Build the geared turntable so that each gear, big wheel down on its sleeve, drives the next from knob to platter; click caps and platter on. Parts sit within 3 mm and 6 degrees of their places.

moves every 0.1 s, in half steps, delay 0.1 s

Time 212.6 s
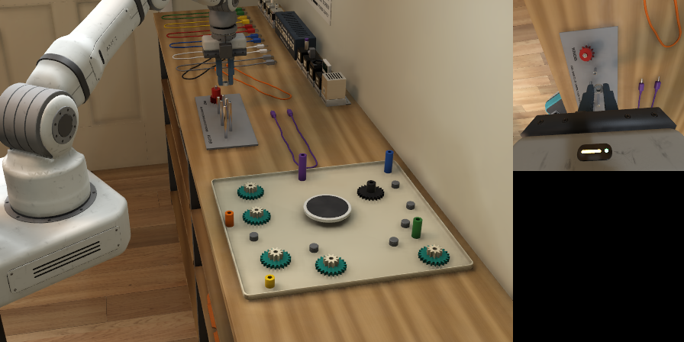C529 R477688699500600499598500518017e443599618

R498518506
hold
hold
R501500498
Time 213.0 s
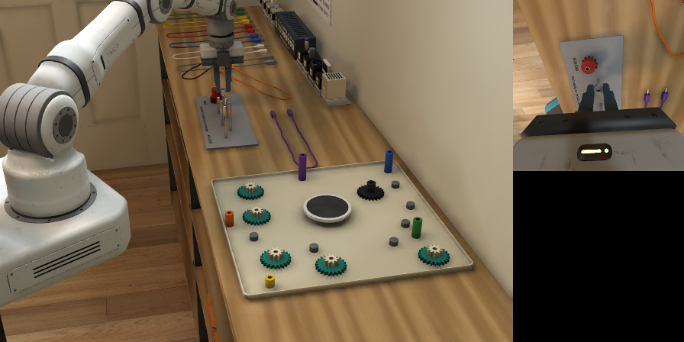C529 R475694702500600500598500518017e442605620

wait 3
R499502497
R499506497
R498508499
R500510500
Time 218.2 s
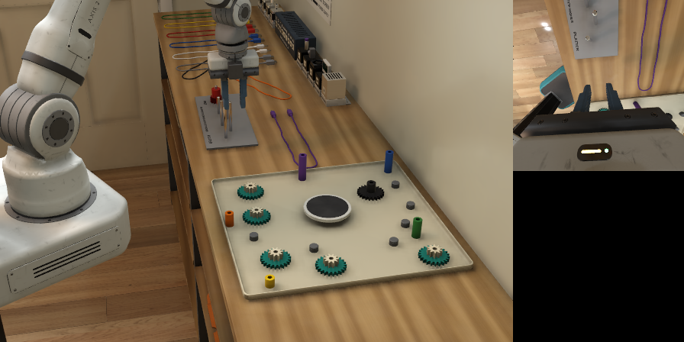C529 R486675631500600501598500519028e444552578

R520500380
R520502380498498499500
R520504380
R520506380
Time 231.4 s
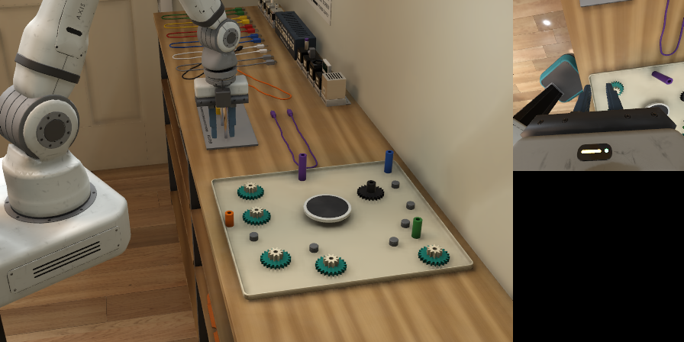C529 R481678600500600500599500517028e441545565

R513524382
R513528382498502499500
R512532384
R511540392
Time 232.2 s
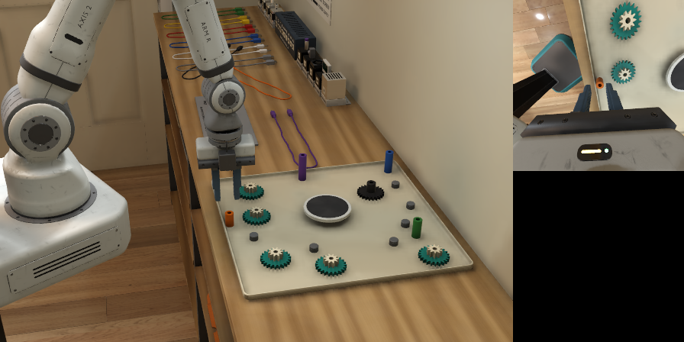C529 R484692560500600500599500516028e454546549

hold
hold
hold
hold
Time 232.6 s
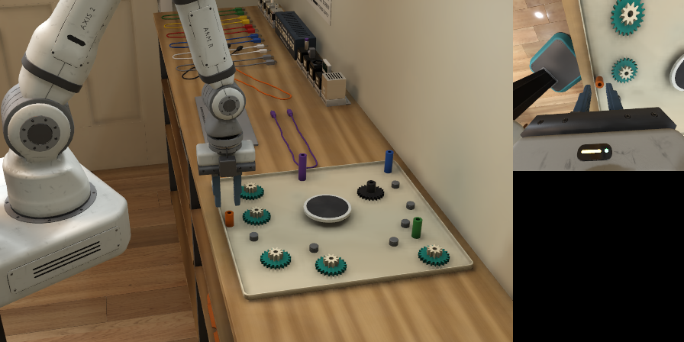C529 R484694559500600500599500516028e457547549

hold
R503512499
R503526497
R503536497
R503538497
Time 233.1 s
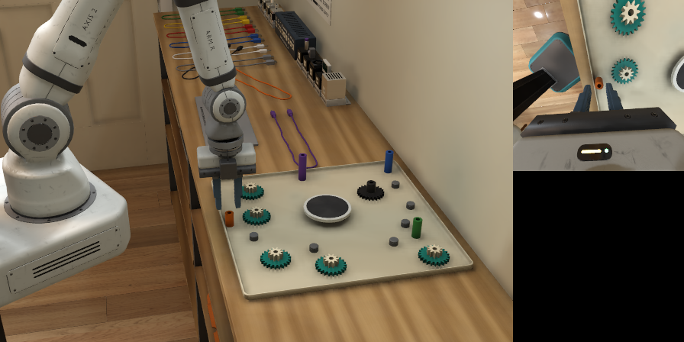C529 R485695559500600500599500516028e459549550

R501530498
R501520498
hold
hold
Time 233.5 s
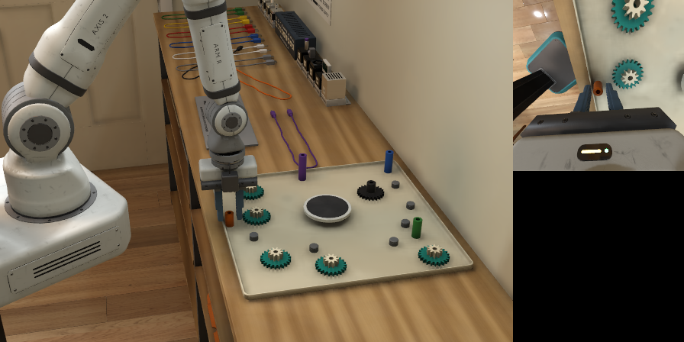C529 R485702559500600500599500516028e465553551

hold
R500500500500500500481
hold
hold
hold
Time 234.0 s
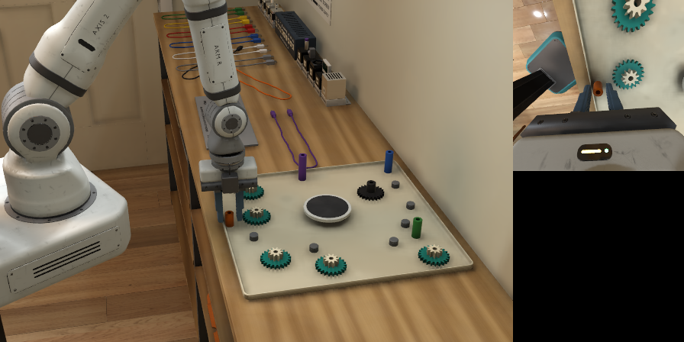C529 R485703559500600500599500516024e465554551

hold
hold
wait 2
R498482504
R498462514
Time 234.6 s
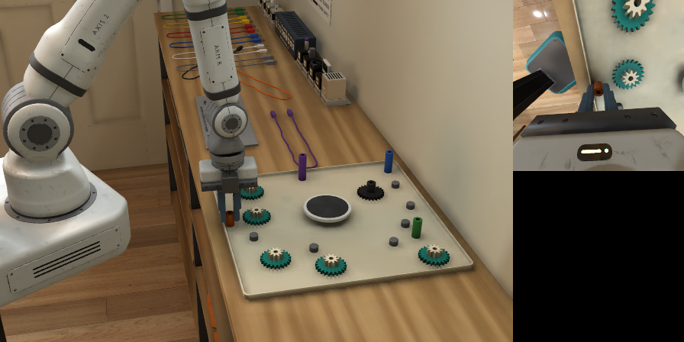C529 R485703559500600500599500516017e465554551

R496444546
R495438578
R495442600
R494448608
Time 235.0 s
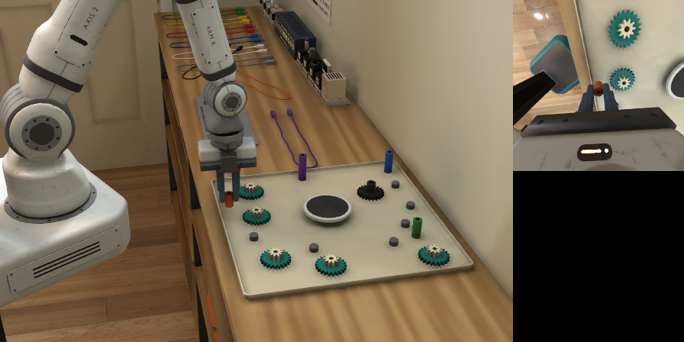C529 R485693567500600499599500516017e455547553

R492456612
R491458614502498501500
R493464614
R493466614
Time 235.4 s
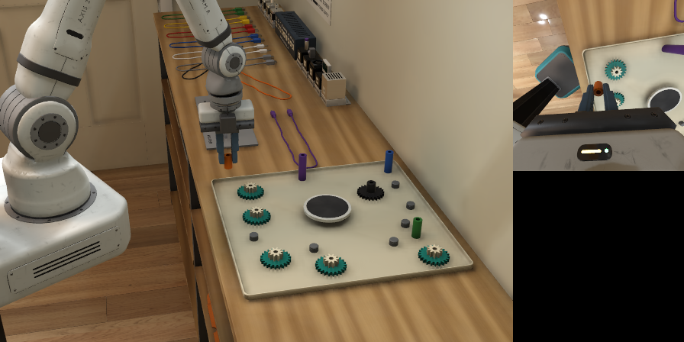C529 R484683589500600499599500517017e446545561

R493470616
R493472616
R493474616
R493478616502498501500
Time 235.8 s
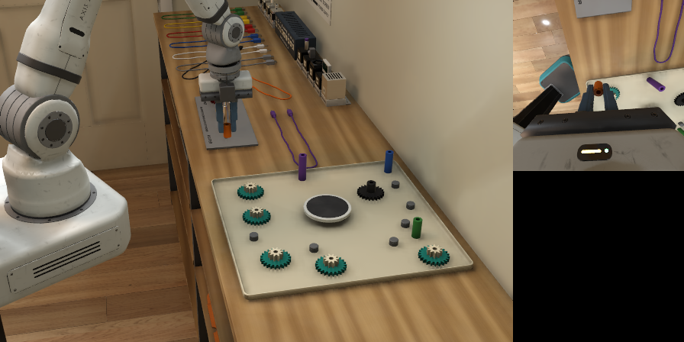C529 R482677612500600499599500517017e442547569

R492480618
R492484618
R494488619
R494492619
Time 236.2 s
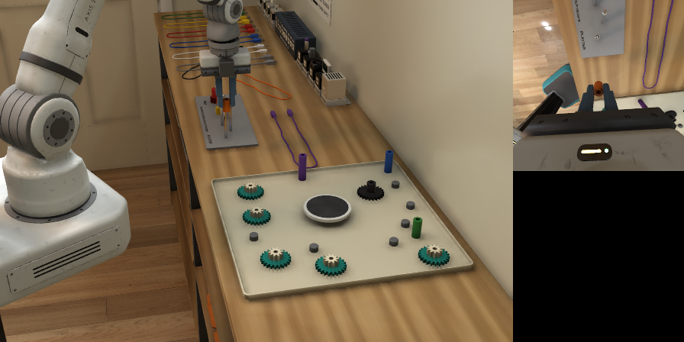C529 R481673636500600499598500518017e441552580

R494496617
R493502616502498501500
R493512616
R491524614
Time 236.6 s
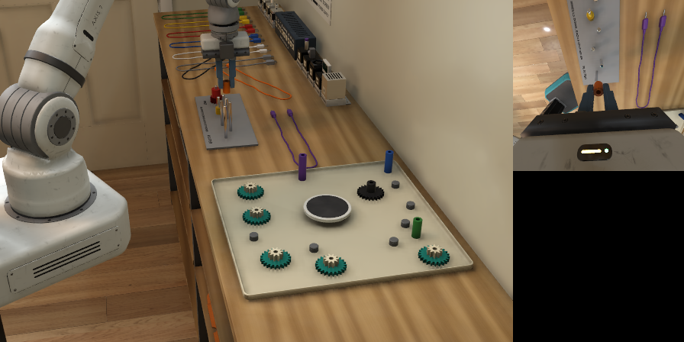C529 R480672660500600499598500518017e442562593

R493542599
R495556578
R498554547
R500540520
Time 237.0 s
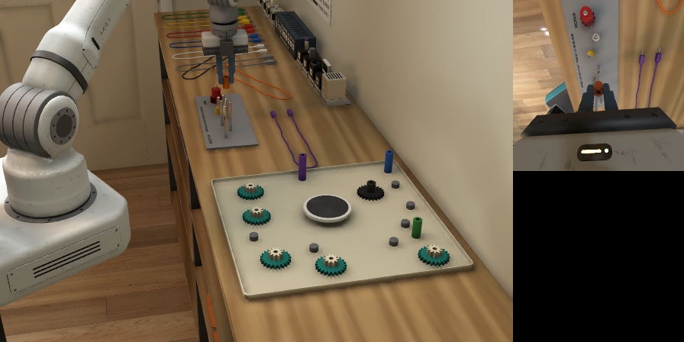C529 R479680681500600499598500519017e443578607

R501520503
hold
hold
hold
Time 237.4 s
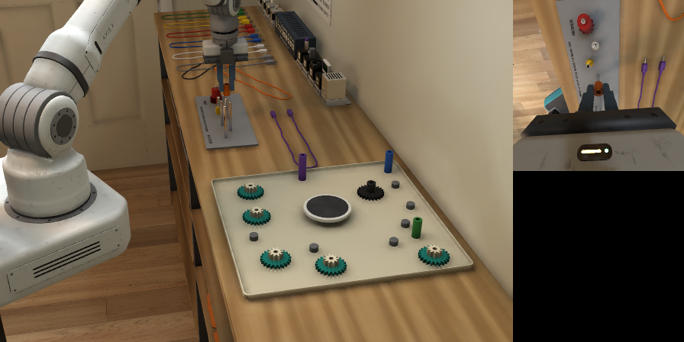C529 R479685683500600500598500519017e444583609

hold
R498502499
R498504499
R499506497
R499508497
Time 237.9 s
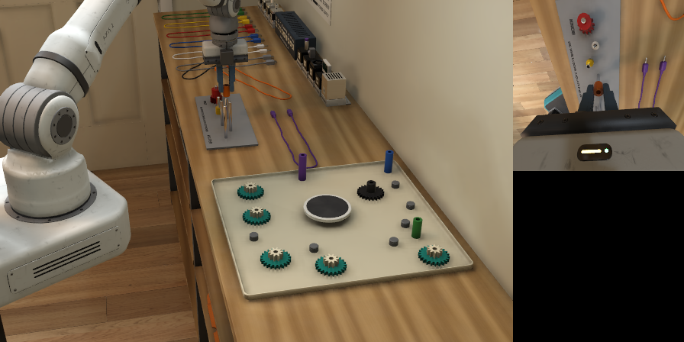C529 R478685683500600500598500519017e444583609

R500508500
R500508500
R500508500
R500508500
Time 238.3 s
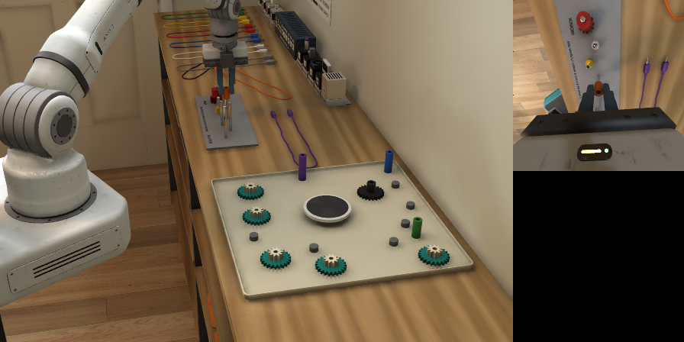C529 R478687683500600500598500519017e444583610

R500506500
hold
hold
hold
R500512500
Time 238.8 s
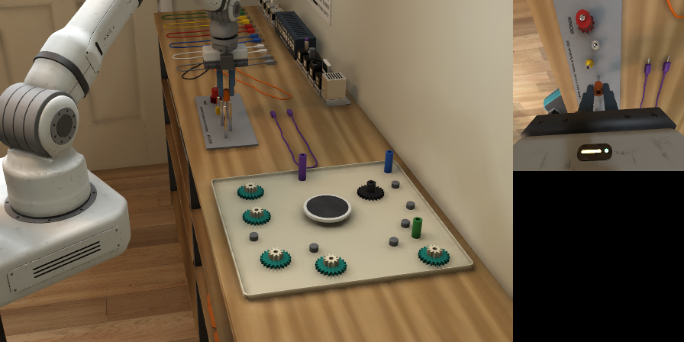C529 R478688683500600500598500519017e444584610

R500526500
R500542500
R500548500
R500546500
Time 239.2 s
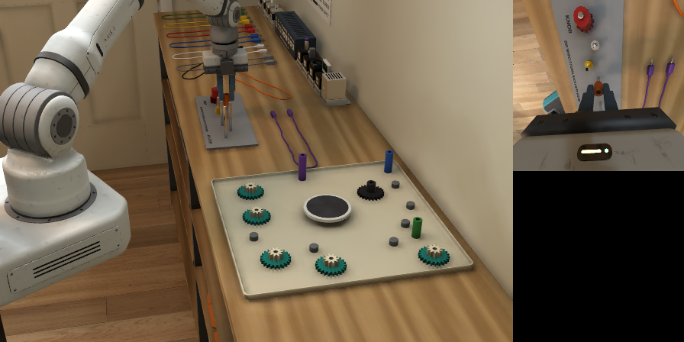C529 R478693683500600500598500519017e444586611

R500538500
R500524500
R500514500
R500506500
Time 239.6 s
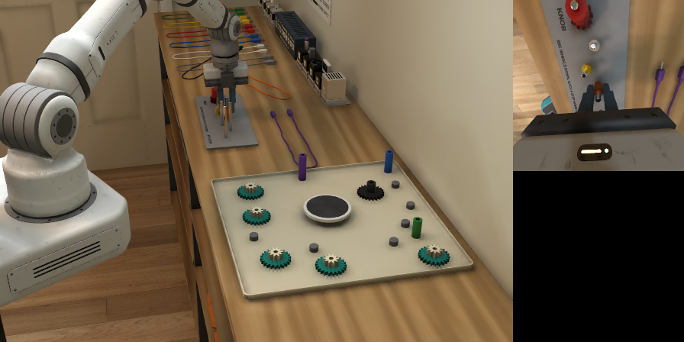C529 R478701683500600500598500519017e445591613

hold
hold
R500500500500500500515
R500500500500500500511
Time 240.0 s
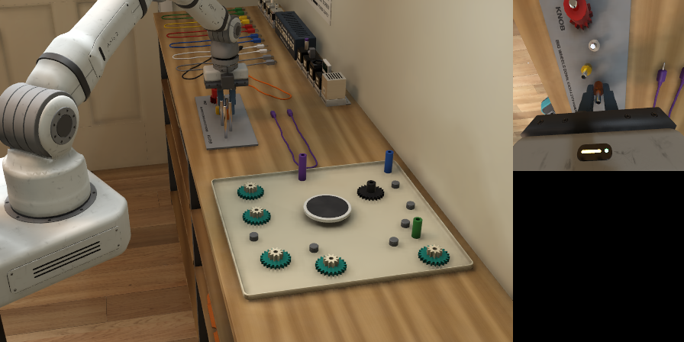C529 R478702683500600500598500519017e445591613

hold
hold
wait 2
R500480500
R501458498
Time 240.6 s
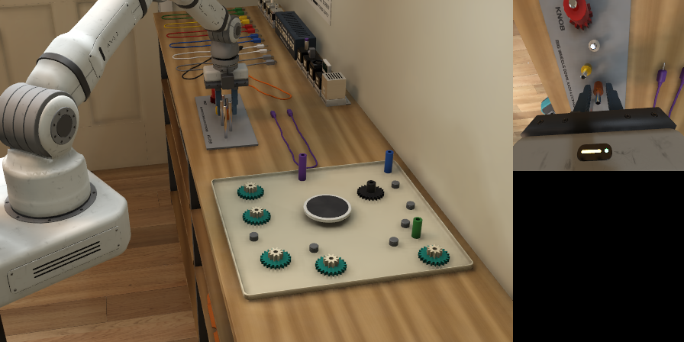C529 R478702683500600500598500519028e446592613

R502428494
R508410486
R528410464
R548426438
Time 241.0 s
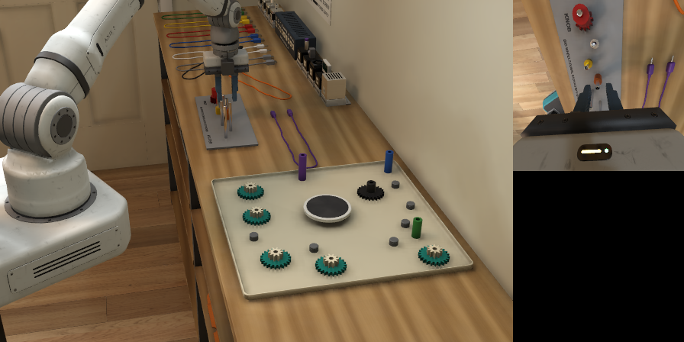C529 R479692682500600500598500519028e444584610

R563448418
R568462411
R569476408
R572482406
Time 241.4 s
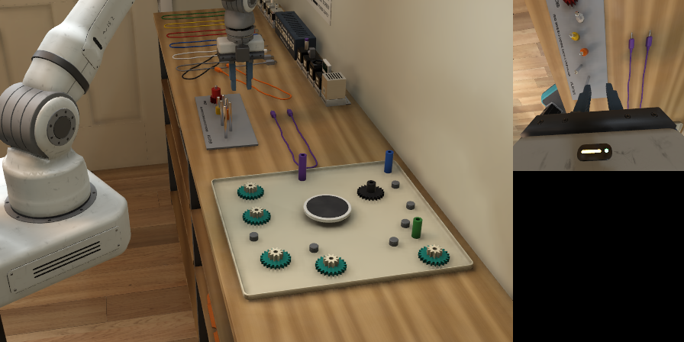C529 R490677667500600500598500519028e448572599

R572488406498502499500
R572490406
R571494404
R572496405
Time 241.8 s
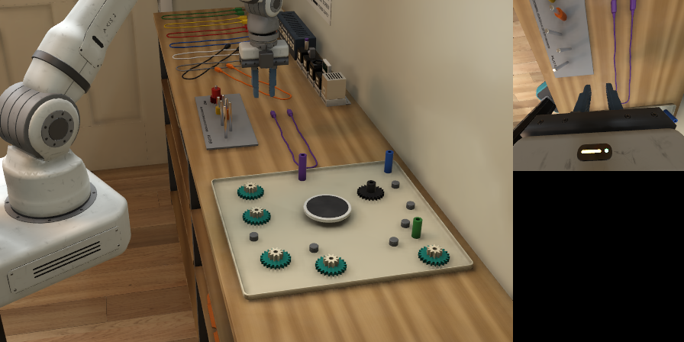C529 R505675648500600500598500518028e455566588

R572500405
R572502406
R572504405
R572504405
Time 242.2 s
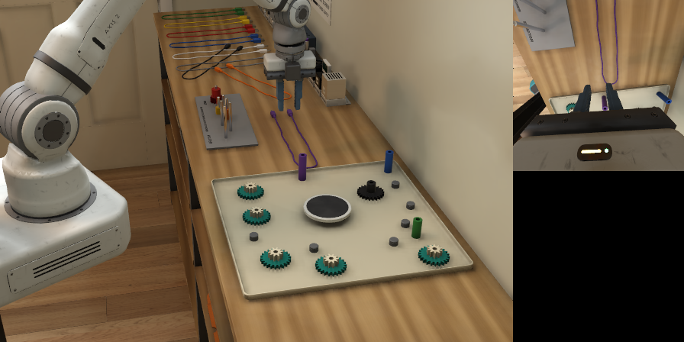C529 R519674629500600500598500518028e462564579

R571506404
R570508406
R572510406501502498500
R572512405
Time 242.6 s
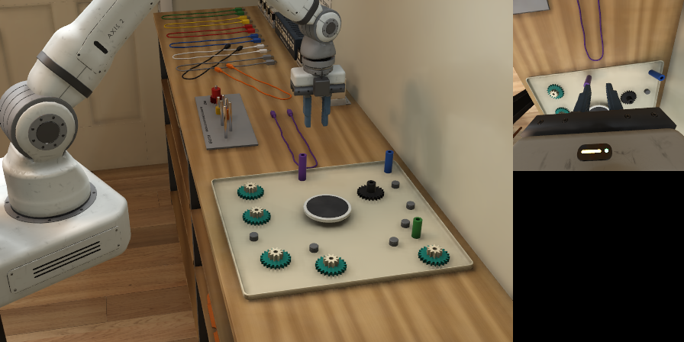C529 R534676610500600500598500518028e469564569

R572512405498502499500
R570514406
R570516406
R570516406
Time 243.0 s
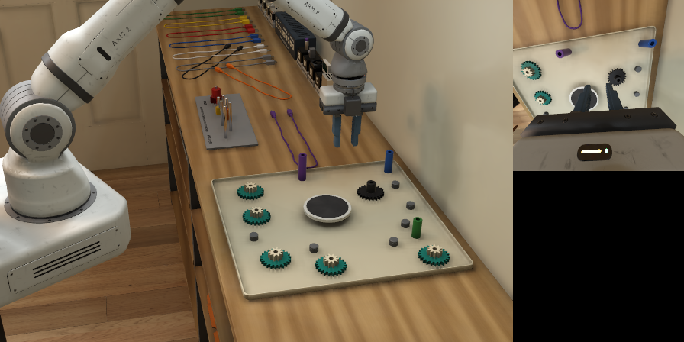C529 R548678590500600500599500517028e478568560

R572518406
R571520408
R569524408
R569526408
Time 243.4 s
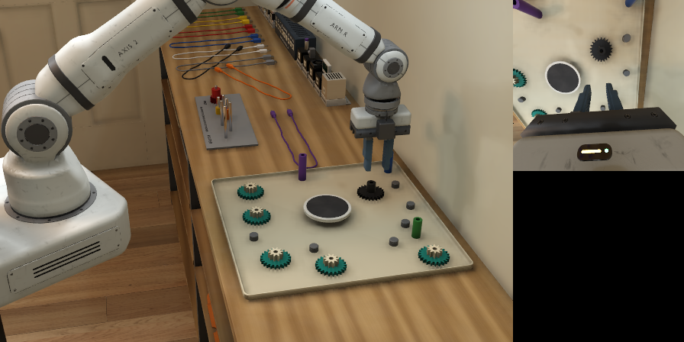C529 R563682571500600500599500517028e486575551

R565530412
R556532424
R539530447
R524524469
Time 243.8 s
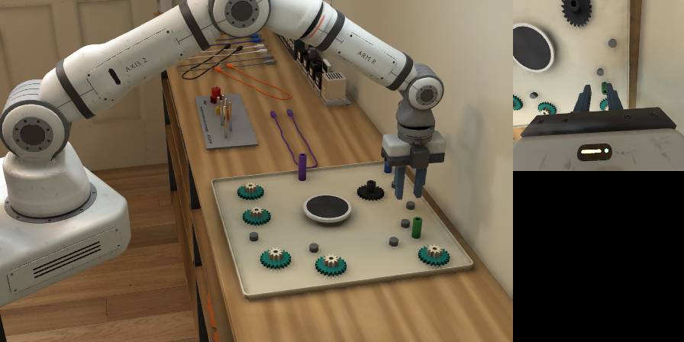C529 R576688554499600500599501516028e495586543

R510514487
hold
hold
hold
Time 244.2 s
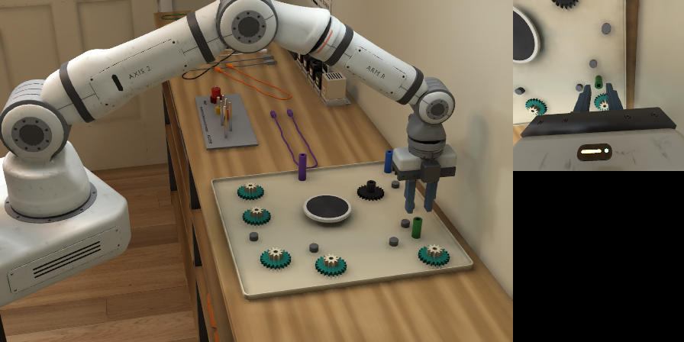C529 R579691550500600500599500517028e497591541

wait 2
R501512498
R502526496
R502538494
R502538494
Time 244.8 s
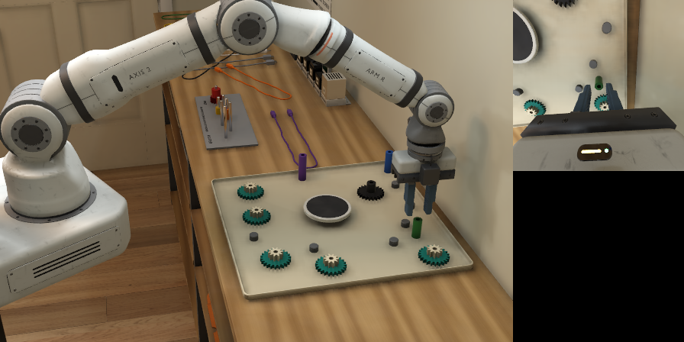C529 R579694549500600500599500517028e498592541

R502530496
R500520500
hold
hold
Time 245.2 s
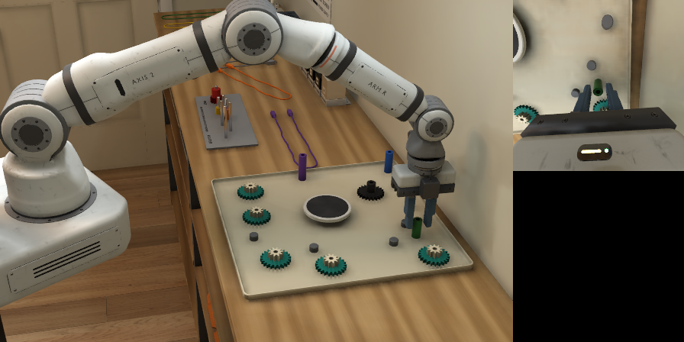C529 R580700549500600500599500516028e499596540

R498500499500502500481
hold
hold
hold
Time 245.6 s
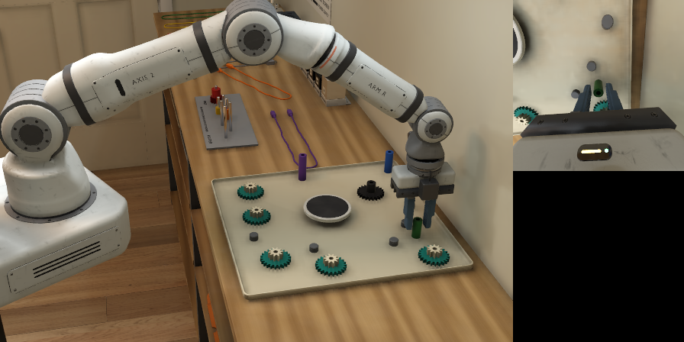C529 R579701549500600500599500516023e499596540

hold
hold
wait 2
R499482502
R494462508
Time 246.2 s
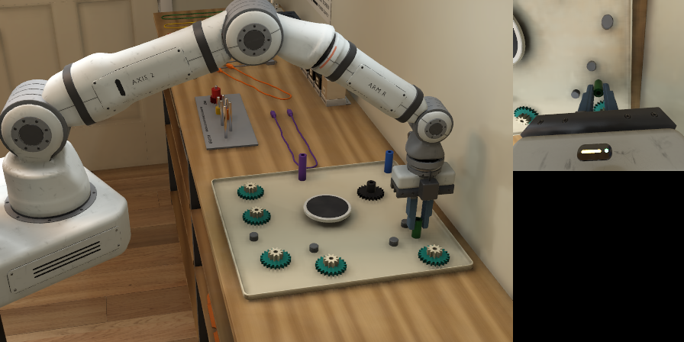C529 R579700549500600500599500516017e499596540

R477440529
R454434552
R439438572500498500500
R434450581
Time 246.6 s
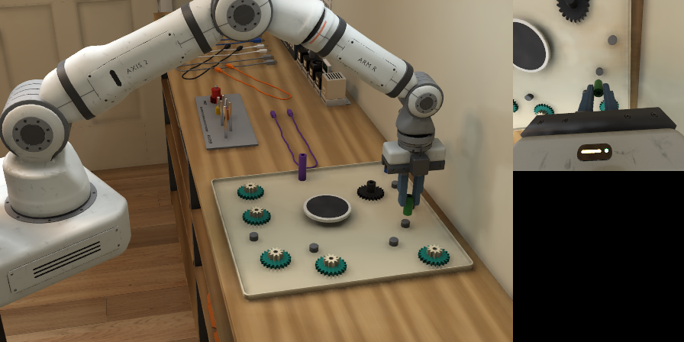C529 R574689556500600500599500516017e495586543

R430460584
R427466586
R426470588
R426474588
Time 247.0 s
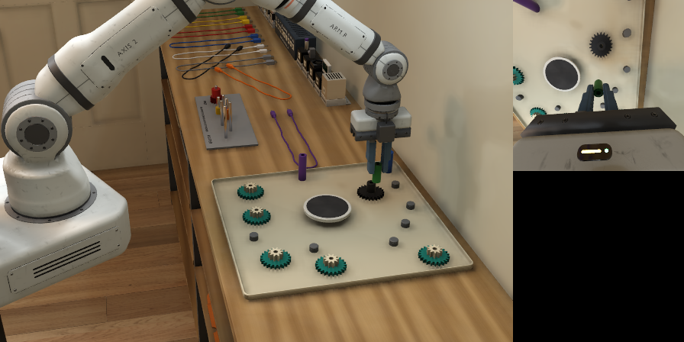C529 R559681573500600500599500516017e485573551

R426478588
R426480588
R425482590
R425484590502498501500
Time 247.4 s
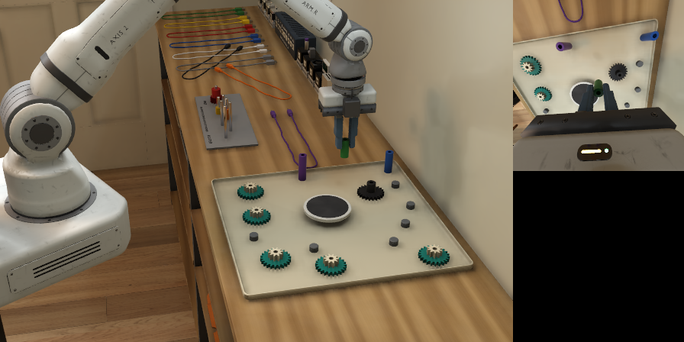C529 R546677589500600499599500516017e476566560

R425486590
R426486588
R424488589
R425490590
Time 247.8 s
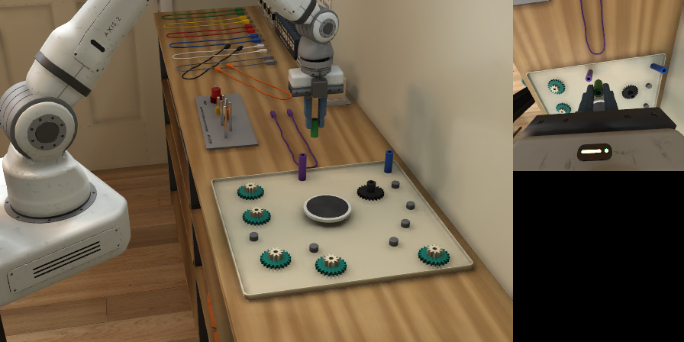C529 R529674610501600500598499517017e467561568

R424492589
R424494589
R425494590
R425496590
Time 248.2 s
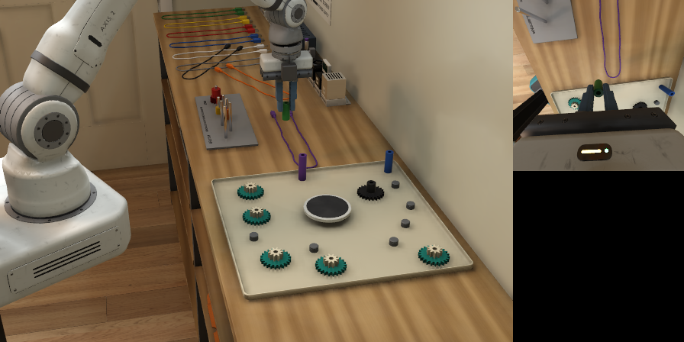C529 R516672626501600500598499517017e459560576

R425498590499498502500
R424500589
R425502590
R424504589
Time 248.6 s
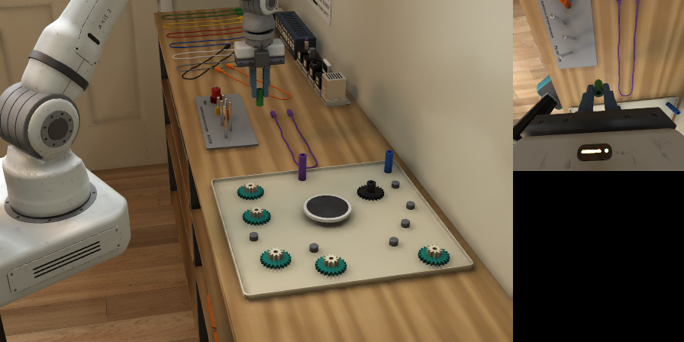C529 R499672646500600499598500518017e452561585

R425508590502500501500
R426514588
R431522582
R438526571
